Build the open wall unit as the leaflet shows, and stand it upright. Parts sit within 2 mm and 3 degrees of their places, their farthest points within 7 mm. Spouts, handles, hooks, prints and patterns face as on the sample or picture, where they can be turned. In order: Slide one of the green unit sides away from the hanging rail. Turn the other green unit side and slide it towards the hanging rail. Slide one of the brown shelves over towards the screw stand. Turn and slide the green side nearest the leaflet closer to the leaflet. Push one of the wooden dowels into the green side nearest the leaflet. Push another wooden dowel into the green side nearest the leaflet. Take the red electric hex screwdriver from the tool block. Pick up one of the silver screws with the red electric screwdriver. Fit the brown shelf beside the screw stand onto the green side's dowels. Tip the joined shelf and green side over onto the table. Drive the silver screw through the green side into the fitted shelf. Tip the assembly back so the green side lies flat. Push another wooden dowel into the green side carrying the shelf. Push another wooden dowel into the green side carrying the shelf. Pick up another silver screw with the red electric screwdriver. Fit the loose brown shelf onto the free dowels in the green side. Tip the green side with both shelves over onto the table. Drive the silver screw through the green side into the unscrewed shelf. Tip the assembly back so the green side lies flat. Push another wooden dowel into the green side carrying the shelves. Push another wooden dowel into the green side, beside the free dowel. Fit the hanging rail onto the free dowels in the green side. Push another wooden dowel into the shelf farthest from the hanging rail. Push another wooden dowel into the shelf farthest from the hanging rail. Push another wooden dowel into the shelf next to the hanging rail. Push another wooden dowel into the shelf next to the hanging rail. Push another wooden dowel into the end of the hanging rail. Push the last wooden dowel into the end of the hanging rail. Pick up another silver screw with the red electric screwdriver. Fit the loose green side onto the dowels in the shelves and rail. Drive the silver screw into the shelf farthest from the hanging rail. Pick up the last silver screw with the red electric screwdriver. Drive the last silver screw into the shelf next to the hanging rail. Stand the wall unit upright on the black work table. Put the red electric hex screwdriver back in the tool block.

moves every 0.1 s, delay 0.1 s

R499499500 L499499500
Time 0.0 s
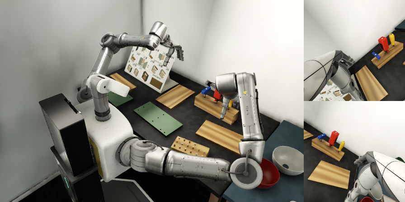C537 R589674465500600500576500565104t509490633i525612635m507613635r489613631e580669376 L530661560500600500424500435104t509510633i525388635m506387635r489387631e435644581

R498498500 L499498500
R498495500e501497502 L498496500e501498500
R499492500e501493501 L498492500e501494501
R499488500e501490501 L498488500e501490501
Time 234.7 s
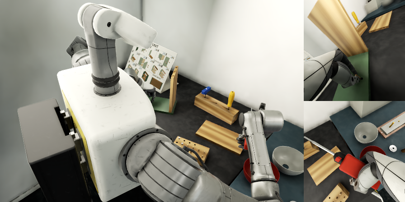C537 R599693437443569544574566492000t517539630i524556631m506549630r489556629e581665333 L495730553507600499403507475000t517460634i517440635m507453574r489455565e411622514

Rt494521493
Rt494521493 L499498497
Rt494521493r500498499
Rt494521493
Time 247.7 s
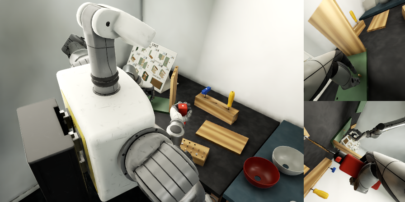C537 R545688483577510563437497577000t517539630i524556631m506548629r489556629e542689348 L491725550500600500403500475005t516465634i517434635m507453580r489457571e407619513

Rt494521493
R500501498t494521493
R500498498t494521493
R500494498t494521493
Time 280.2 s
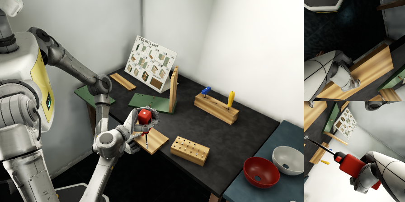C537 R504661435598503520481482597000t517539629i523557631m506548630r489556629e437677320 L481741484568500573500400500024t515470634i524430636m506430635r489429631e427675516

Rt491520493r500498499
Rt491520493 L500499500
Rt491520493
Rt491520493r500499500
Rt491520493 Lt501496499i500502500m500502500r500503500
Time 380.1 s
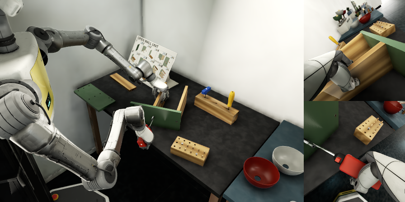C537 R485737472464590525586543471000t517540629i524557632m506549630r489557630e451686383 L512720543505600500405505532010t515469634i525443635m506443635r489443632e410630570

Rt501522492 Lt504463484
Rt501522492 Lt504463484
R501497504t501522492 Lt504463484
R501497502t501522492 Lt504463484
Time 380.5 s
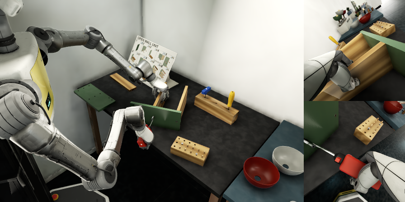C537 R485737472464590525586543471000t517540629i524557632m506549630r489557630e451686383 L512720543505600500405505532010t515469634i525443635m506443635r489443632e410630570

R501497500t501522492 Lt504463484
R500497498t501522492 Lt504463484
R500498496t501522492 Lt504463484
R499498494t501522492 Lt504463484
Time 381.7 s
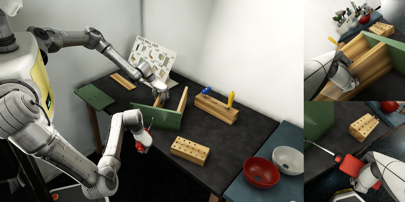C537 R483736464463590523586543471000t517540629i524557632m506549630r489557630e453685375 L512720541505600499405505532010t515469634i526443635m506443635r489443632e410630570

R497498497t501522492 Lt504463484
R498498498t501522492 Lt504463484
Rt501522492 Lt504463484
Rt501522492 Lt504463484
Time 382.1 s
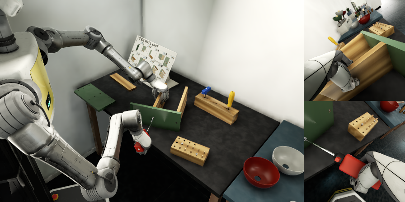C537 R482736463463590523586543471000t517540629i524557632m506549630r489557630e453686373 L512720541505600499405505532010t515468633i526443635m506443635r489443632e410630570

Rt501522492 Lt504463484
Rt501522492 Lt504463484
R500499499t501522492 Lt504463484
R499499498t501522492 Lt504463484
R499498496t501522492 Lt504463484
R499498496t501522492 Lt504463484
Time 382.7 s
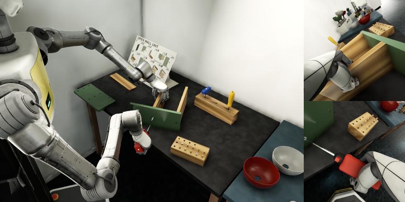C537 R482736462463590523586543471000t517540629i524557632m506549630r489557630e453686373 L512720541505600499405505532010t515468633i526443635m506443635r489443632e410630570

R498497497t501522492 Lt504463484
R498497497t501522492 Lt504463484
R499497498t501522492 Lt504463484
Rt501522492 Lt504463484
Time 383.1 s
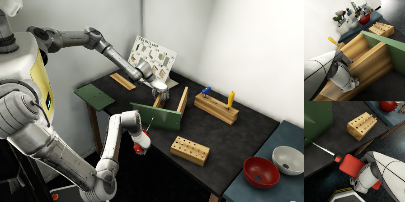C537 R481736461463590523586543471000t517540629i524557632m506549630r489557630e452686372 L512720541505600499406505532010t515468633i526443635m506443635r489443632e410630570

Rt501522492 Lt504463484
Rt501522492 Lt504463484
Rt501522492 Lt504463484
R500499500t501522492 Lt504463484
R500500501t502522492 Lt504463484
R500500502t502522492 Lt504463484
R500499502t502522492 Lt504463484
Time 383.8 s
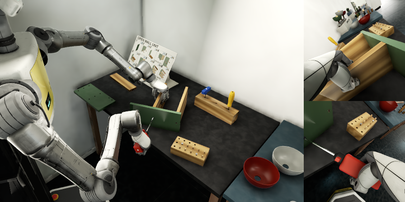C537 R481736461463590523586543471000t517540629i524557632m506549630r489557630e452686372 L512720541505600499406505532010t515468633i526443635m506443635r489443632e410630570

R501499502t502522492 Lt504463484
R501499502t502522492 Lt504463484
R501498502t502522492 Lt504463484
R501498502t502522492 Lt504463484
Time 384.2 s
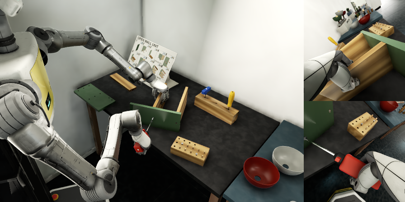C537 R482736462463590523586543471000t517540629i524557632m506549630r489557630e452686373 L512720541505600499406505532010t515468633i526443635m506443635r489443632e410630570

R501499502t502522492 Lt504463484
R501499503t502522492 Lt504463484
R501499503t502522492 Lt504463484
R501498503t502522492 Lt504463484
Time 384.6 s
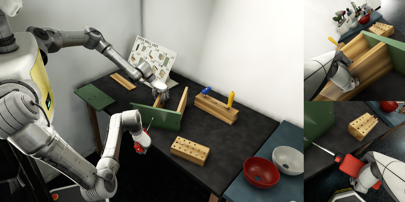C537 R482736463463590523586543471000t517540629i524557632m506549630r489557630e453686373 L512720541505600499406505532010t515468633i526443635m506443635r489443632e410630570

R501498503t502522492 Lt504463484
Rt502522492 Lt504463484
Rt502522492 Lt504463484
Rt502522492 Lt504463484
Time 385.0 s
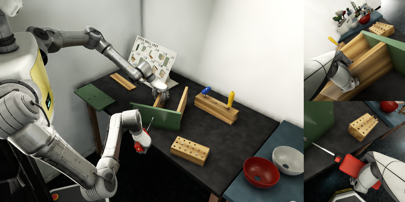C537 R482736463464590524586542471000t517540629i524557632m506549630r489557630e453686374 L512720541505600499405505532010t515468633i526443635m506443635r489443632e410630570

Rt502522492 Lt504463484
R500498502t502522492 Lt504463484
Rt502522492 Lt504463484
Rt502522492 Lt504463484
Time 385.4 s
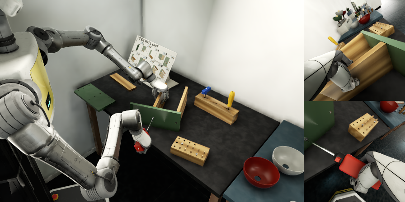C537 R482736464464590524586542471000t517540629i524557632m506549630r489557630e453686374 L512720541505600499405505532010t515468633i526443635m506443635r489443632e410630570

Rt502522492 Lt504463484
Rt502522492 Lt504463484
Rt502522492 Lt504463484
Rt502522492 Lt504463484
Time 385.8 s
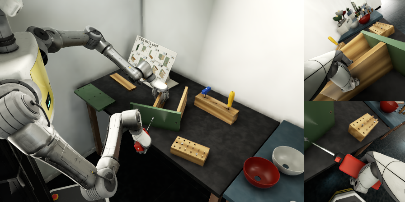C537 R482736464464590524586542471000t517540629i524557632m506549630r489557630e453686374 L512720541505600499405505532010t515468633i526443635m506443635r489443632e410630570

R501499502t502522492 Lt504463484
R501499503t502522492 Lt504463484
R501498504t502522492 Lt504463484
R501498505t502522492 Lt504463484
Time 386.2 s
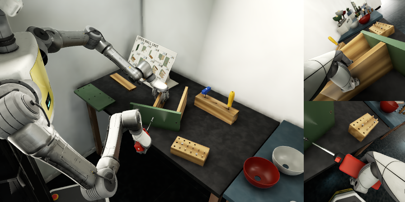C537 R482736464464590524586542471000t517540629i524557632m506549630r489557630e453686374 L512720541505600500405505532010t515469633i526443635m506443635r489443632e410630570

Rt502522492 Lt504463484
Rt502522492 Lt504463484
R501497504t502522492 Lt504463484
Rt502522492 Lt504463484
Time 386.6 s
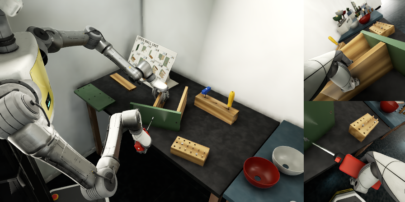C537 R482736464464590524586542471000t517540629i524557632m506549630r489557630e452686374 L512720542505600500405505532010t515469633i526443635m506443635r489443632e410630570

R501498504t502522492 Lt504463484
R501498504t502522492 Lt504463484
R502498504t502522492 Lt504463484
R502497504t502522492 Lt504463484
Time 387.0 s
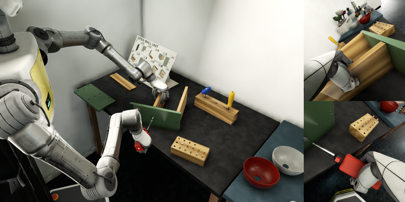C537 R482736465464590524586542471000t517540629i524557632m506549630r489557630e452686375 L512720542505600500405505532010t515469633i526443635m506443635r489443632e410630570

R501497505t502522492 Lt504463484
Rt502522492 Lt504463484
Rt502522492 Lt504463484
Rt502522492 Lt504463484
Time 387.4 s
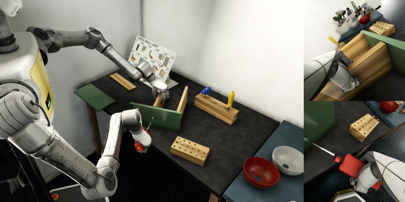C537 R482736465464590525586542472000t517540629i524557632m506549630r489557630e453686375 L512720542505600500405505532010t515469634i526443635m506443635r489443632e410630570

R502498504t502522492 Lt504463484
Rt502522492 Lt504463484
R501497504t502522492 Lt504463484
R501497504t502522492 Lt504463484
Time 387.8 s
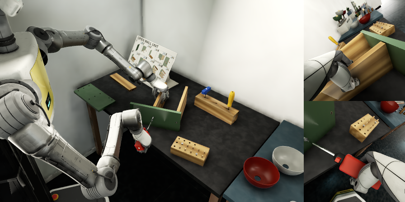C537 R483736465464590525586542472000t517540629i524557632m506549630r489557630e453686375 L512720542505600500405505532010t515469634i526443635m506443635r489443632e410630570

Rt502522492 Lt504463484
R502498504t502522492 Lt504463484
Rt502522492 Lt504463484
R501497504t502522492 Lt504463484
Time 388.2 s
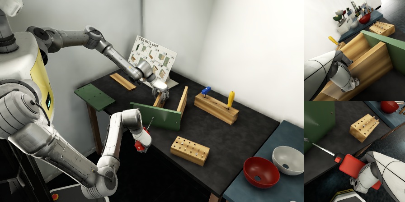C537 R483736466464590524586542471000t517540629i524557632m506549630r489557630e453686375 L512720542505600500405505532010t515469634i526443635m506443635r489443632e410630570

R501497504t502522492 Lt504463484
Rt502522492 Lt504463484
Rt502522492 Lt504463484
Rt502522492 Lt504463484
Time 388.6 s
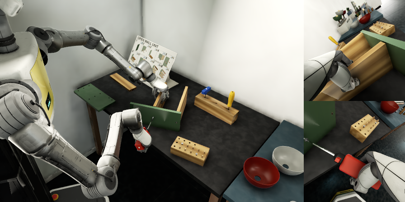C537 R483736466464590524586542472000t517540629i524557632m506549630r489557630e453686376 L512720542505600500405505532010t515469634i526443635m506443635r489443632e410630570

R501498503t502522492 Lt504463484
Rt502522492 Lt504463484
Rt502522492 Lt504463484
Rt502522492 Lt504463484
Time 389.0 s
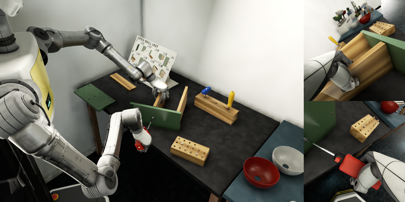C537 R483736466464590524586542471000t517540629i524557632m506549630r489557630e453686376 L512720542505600500405505532010t515469634i526443635m506443635r489443632e410630570

Rt502522492 Lt504463484
Rt502522492 Lt504463484
Rt502522492 Lt504463484
Rt502522492 Lt504463484
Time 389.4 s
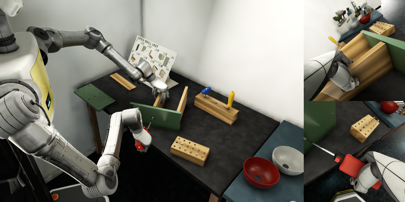C537 R483736466464590524586542471000t517540629i524557632m506549630r489557630e453686376 L512720542505600500405505532010t515469634i526443635m506443635r489443632e410630570

Rt502522492 Lt504463484
Rt502522492 Lt504463484
Rt502522492 Lt504463484
Rt502522492 Lt504463484
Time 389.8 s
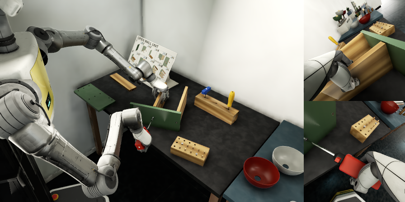C537 R483736466464590524586542471000t517540629i524557632m506549630r489557630e453686376 L512720542505600500405505532010t515469633i526443635m506443635r489443632e410630570

Rt502522492 Lt504463484
Rt502522492 Lt504463484
Rt502522492 Lt504463484
Rt502522492 Lt504463484
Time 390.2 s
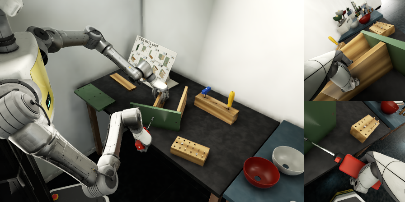C537 R483736466464590524586541471000t517540629i524557632m506549630r489557630e453685376 L512720542505600500405505532010t515469634i526443635m506443635r489443632e410630570

Rt502522492 Lt504463484
Rt502522492 Lt504463484
Rt502522492 Lt504463484
Rt502522492 Lt504463484
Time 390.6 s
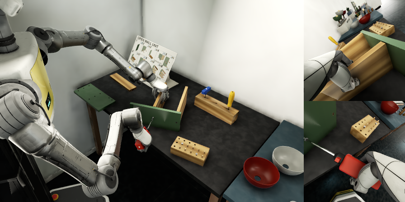C537 R483736467465590524586541471000t517540629i524557632m506549630r489557630e453685377 L512720542505600500405505532010t515469633i526443635m506443635r489443632e410630570

Rt502522492 Lt504463484
Rt502522492 Lt504463484
Rt502523492 Lt504463484
Rt502523492 Lt504463484
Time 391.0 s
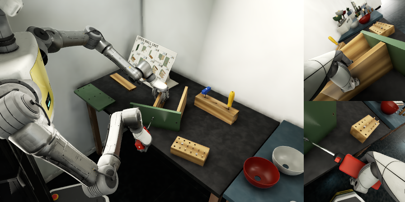C537 R483736467465591523586541471000t517540629i524557632m506549630r489557630e453685377 L512720542505600500405505532010t515469633i526443635m506443635r489443632e410630570

Rt502523491 Lt504463484
Rt502523491 Lt504463484
Rt502523491 Lt504463484
Rt502523491 Lt504463484
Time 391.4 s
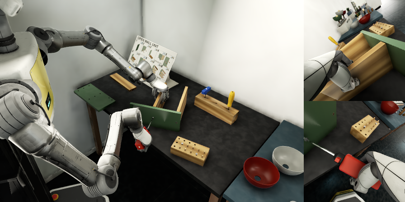C537 R483736467465591523586541471000t517540629i524557632m506549630r489557630e453685377 L512720541505600499405505532010t515469633i526443635m506443635r489443632e410630570

Rt502523492 Lt504463484
Rt502523492 Lt504463484
Rt502523491 Lt504463484
R501499503t502523491 Lt504463484
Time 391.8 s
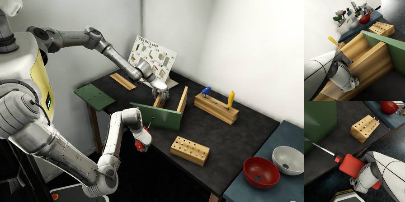C537 R483736467465591523586541471000t517540630i524557632m506549630r489557630e453685377 L512720541505600499405505532010t515469633i526443635m506443635r489443632e410630570

R501499504t502523491 Lt504463484
R501498504t502523491 Lt504463484
R500497504500501502500t502523491 Lt504463484
Rt502523491 Lt504463484
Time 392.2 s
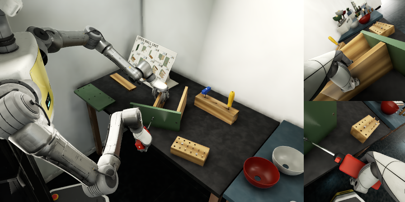C537 R483736467465591524587541471000t517540629i524557632m506549630r489557630e453685377 L512720542505600500405505532010t515469634i526443635m506443635r489443632e410630570

R501498504t502523491 Lt504463484
Rt502523491 Lt504463484
R501498504t502523491 Lt504463484
R501498504t502523491 Lt504463484
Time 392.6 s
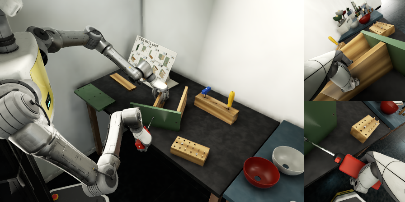C537 R483736467465591524586541471000t517540629i524557632m506549630r489557630e453685377 L512720542505600500405505532010t515469634i526443635m506443635r489443632e410630570

Rt502523491 Lt504463484
R501497504t502523491 Lt504463484
R501497505t502523491 Lt504463484
Rt502523491 Lt504463484
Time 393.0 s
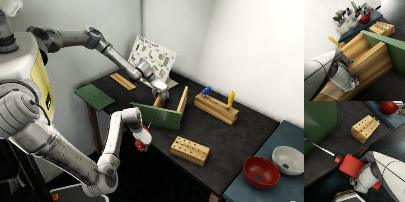C537 R483736468465591524586541471000t517540629i524557632m506549630r489557630e453685378 L512720542505600500405505532010t515469633i526443635m506443635r489443632e410630570

R501498504t502523491 Lt504463484
Rt502523491 Lt504463484
R501498504t502523491 Lt504463484
Rt502523491 Lt504463484
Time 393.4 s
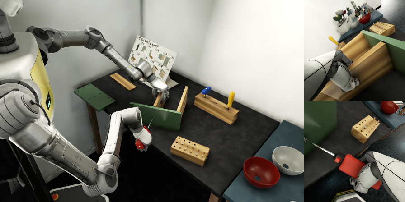C537 R483736468465591524586541471000t517540629i524557632m506549630r489557630e453685378 L512720542505600500405505532010t515469633i526443635m506443635r489443632e410630570

Rt502523491 Lt504463484
R501497504t502523491 Lt504463484
Rt502523491 Lt504463484
R501498504t502523491 Lt504463484
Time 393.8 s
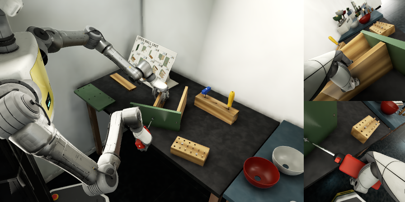C537 R483736468465591524586541471000t517540629i524557632m506549630r489557630e453685378 L512720542505600500405505532010t515469634i526443635m506443635r489443632e410630570

Rt502523491 Lt504463484
R501498504t502523491 Lt504463484
Rt502523491 Lt504463484
R502497504t502523491 Lt504463484
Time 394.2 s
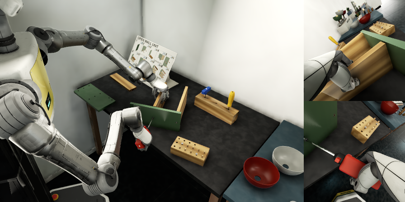C537 R483736469465591524586541471000t517540629i524557632m506549630r489557630e453685378 L512720542505600500405505532010t515469634i526443635m506443635r489443632e410630570

Rt502523491 Lt504463484
R501498504t502523491 Lt504463484
R501498504t502523491 Lt504463484
Rt502523491 Lt504463484
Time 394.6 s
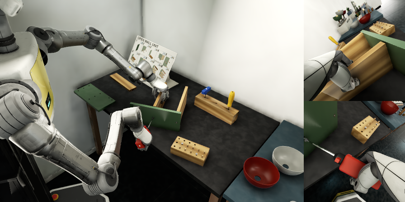C537 R484736469466591524586541471000t517540629i524557632m506549630r489557630e453685379 L512720542505600500405505532010t515469634i526443635m506443635r489443632e410630570

Rt502523491 Lt504463484
R501498504t502523491 Lt504463484
Rt502523491 Lt504463484
R502497504t502523491 Lt504463484
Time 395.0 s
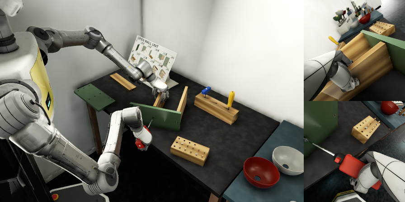C537 R484736469466591524586541471000t517540629i524557632m506549630r489557630e453685379 L512720542505600500405505532010t515469634i526443635m506443635r489443632e410630570

Rt502523491 Lt504463484
R501498504t502523491 Lt504463484
R501498504t502523491 Lt504463484
Rt502523491 Lt504463484
